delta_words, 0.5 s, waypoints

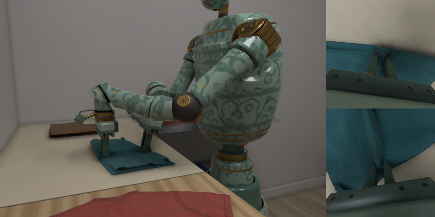R -68 308 909, -22 97 -10, -38 0 93, 15. L -201 308 854, -1 100 0, -38 0 92, 16. Base. Camera 1125, 0 17 99, 100 0 0

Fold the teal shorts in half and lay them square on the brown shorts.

R down 4 away 1 tipaway 1 close 8 L right 1 down 3 tipaway 0 close 11 B500500500
